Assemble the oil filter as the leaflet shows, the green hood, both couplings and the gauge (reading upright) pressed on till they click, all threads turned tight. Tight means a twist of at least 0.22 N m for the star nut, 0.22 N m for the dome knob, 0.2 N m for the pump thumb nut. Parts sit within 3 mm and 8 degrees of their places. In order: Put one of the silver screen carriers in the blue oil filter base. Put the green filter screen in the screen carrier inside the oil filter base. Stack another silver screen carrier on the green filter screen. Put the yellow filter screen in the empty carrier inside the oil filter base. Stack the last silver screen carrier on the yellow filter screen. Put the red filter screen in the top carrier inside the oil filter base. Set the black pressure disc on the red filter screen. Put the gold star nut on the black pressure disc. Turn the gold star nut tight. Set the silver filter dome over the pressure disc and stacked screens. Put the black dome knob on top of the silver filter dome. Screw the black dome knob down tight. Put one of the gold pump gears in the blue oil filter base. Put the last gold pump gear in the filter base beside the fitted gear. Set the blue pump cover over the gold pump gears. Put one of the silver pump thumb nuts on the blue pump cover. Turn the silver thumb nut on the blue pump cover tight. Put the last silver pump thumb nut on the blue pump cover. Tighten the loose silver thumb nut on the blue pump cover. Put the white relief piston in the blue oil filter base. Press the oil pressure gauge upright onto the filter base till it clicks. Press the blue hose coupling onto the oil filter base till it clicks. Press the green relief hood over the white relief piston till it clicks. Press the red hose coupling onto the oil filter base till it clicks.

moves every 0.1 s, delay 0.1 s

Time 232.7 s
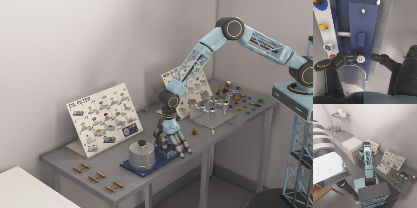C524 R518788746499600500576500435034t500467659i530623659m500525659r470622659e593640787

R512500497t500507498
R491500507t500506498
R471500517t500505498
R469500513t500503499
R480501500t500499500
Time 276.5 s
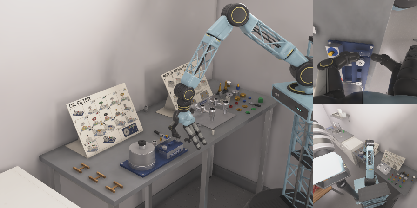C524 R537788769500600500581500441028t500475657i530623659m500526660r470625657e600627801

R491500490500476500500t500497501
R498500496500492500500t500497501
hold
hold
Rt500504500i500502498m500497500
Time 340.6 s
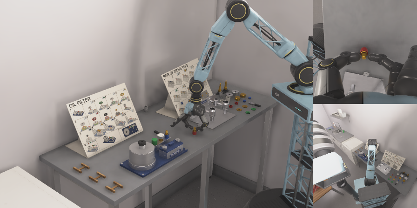C524 R558796815500600500411500546019t500476657i530624657m500518659r470624657e605621811

Rt500505500m500496500
Rt500505500m500495500
Rt500505500m500495500
hold
Rt500504500m500495500
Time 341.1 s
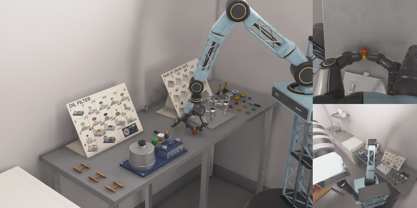C524 R558796815500600500411500546010t500481658i530622660m500514660r470624657e605621811

Rt500500499i500502498m500497498
Rt500503497i500499501m500492495r500497503
Rt500506495i500495504m500487492r500493506
Rt500508495i500492506m500487492r500490508
Rt500509496i500491507m500487493
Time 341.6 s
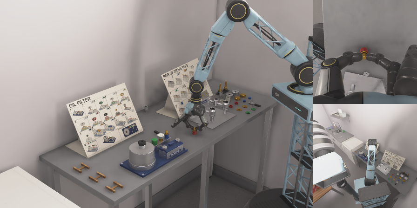C524 R558796815500600500411500546006t500482657i530620661m500512659r470622660e605621811

R500498500i500492506r500492506
R500492500i500492505r500492505
R499486499i500495503r500492505
R494480494i500496502r500492505
R487478487500499499500i500494503r500492505
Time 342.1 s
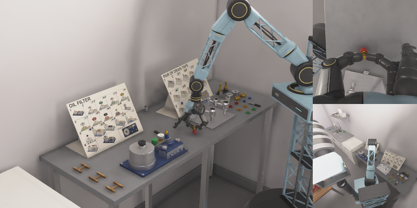C524 R558793815500600500411500546005t500483657i530607670m500512659r470608669e607619811

R474471476500497499500r500492505
R465467468500496500500i500494503
R458465461500495500500i500494503r500497501
R455467458500494500500
R452471456500493500500i500495502
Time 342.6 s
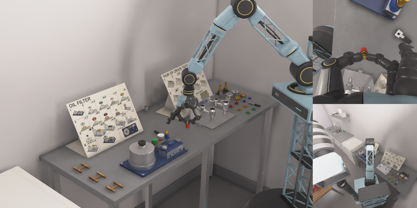C524 R544778802500600500409500541005t500483657i530600674m500512659r470599675e611615802

R450476455500493500500r500497501
R449483454499493500500
R448490454499493500500
R447498454500493501500
R447504454500494501500
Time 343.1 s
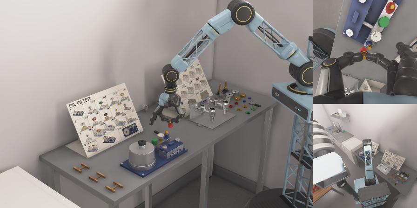C524 R519767779501600500404501529005t500483657i530595676m500512659r470596676e605622792

R451510458500495501500
R457513465500496501500
R468514474
R479515482499499501500
R490516492
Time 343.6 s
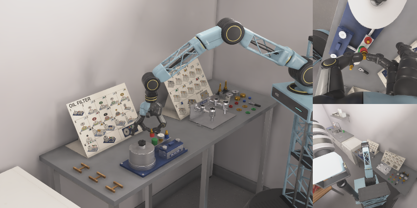C524 R496772759501600500402501521005t500483657i530595676m500512659r470596676e592644781

R497516498
R500510500
hold
hold
hold
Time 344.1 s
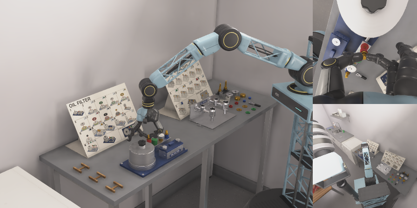C524 R493778757501600500402501521005t500483657i530595676m500512659r470596676e590650780

hold
R500505500501500504500t500509496m500484491
R500511500502500508500t500512494m500479487
R500513500t500513493m500478486
R500510500501500503500m500477486r500499500
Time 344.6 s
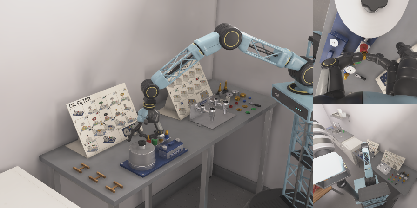C524 R493780757495600501402495521005t500484657i530595676m500511659r470596676e591648779

R499506501
hold
hold
hold
R500504501
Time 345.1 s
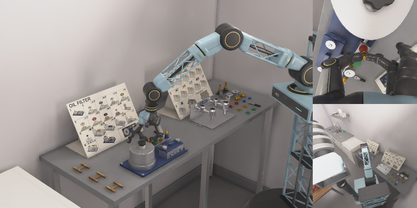C524 R493782757493600502403493521004t500483657i530595676m500511659r470595676e591648778

R500507500
R500509500
R500511500
R500510501
R500511501
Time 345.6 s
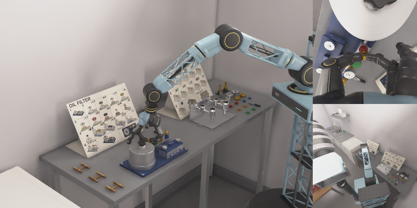C524 R493784757493600502403493521004t500484657i530595676m500511659r470595676e590649778

R499513501
R500514500
hold
hold
R500505501
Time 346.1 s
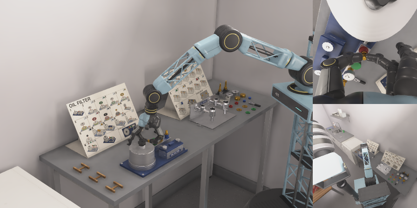C524 R493786757493600501403493521005t500483656i530595676m500511659r470595676e590650777

R500501501
R500498501
R500495500
R500495500
hold
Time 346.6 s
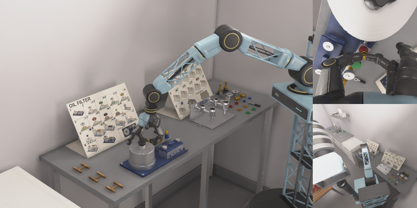C524 R492785757493600502402493521004t500483657i530595676m500511660r470595676e590650777

Rt500514492
hold
Rt500511494m500483489
Rt500504498m500494497
R500498500t500499500m500499500
Rm500500499
Rt500499499m500500499
Rm500501499
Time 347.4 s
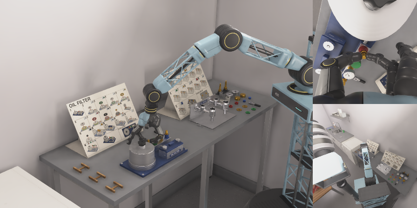C524 R492784757493600502403492521009t500480658i530595676m500512661r470595676e590649777

R501499500t500498499m500503499
R501493501t500494500i500510495m500509499r500510495
R501484500t500489500i500519489m500512499r500520489
R502472498t500489500i500520488m500513500r500518490
R506462495t500488501i500519487m500512500r500516490
R513453489t500489502i500513490m500511500r500513491
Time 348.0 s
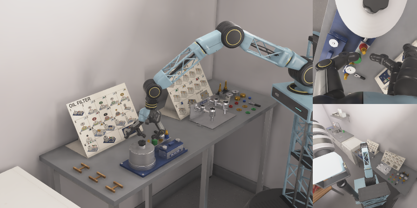C524 R493776756492600502403492521031t500471658i530613666m500525660r470612667e592645778

R519448483t500488508i500509493m500511505r500510492e522464497
R524448478t500489512m500511510r500506495e525463495
R525452476t500488516i500503498m500512514r500503497e526466493
R524460478t500491512m500507511r500504496e523472493
R520467481t500496506m500505507r500503497
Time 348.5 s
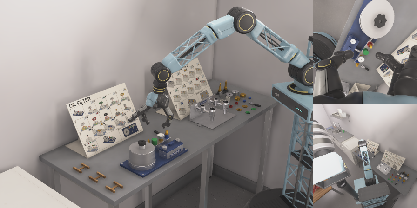C524 R504751747492600501403492521066t500454672i530625657m500543672r470622659e604627776

R514476488t500500501r500504497
R510483492t500499500
R505491496t500502499r500503497
Rr500501499
R500500500t500502498
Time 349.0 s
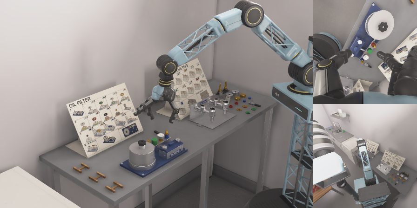C524 R509741742492600502403492521072t500451676i530625657m500546676r470625656e612619774

Rt500501499
hold
hold
hold
hold
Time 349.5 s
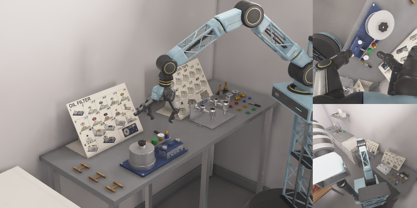C524 R509742742493600502403493521071t500452675i530625657m500546676r470625656e611619774

hold
hold
hold
hold
hold
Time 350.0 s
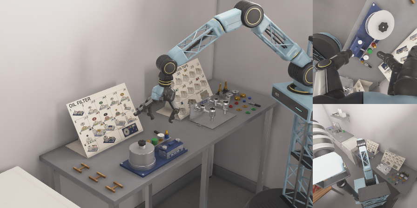C524 R509742742493600502403493521071t500452675i530625657m500546676r470625656e611619774

done
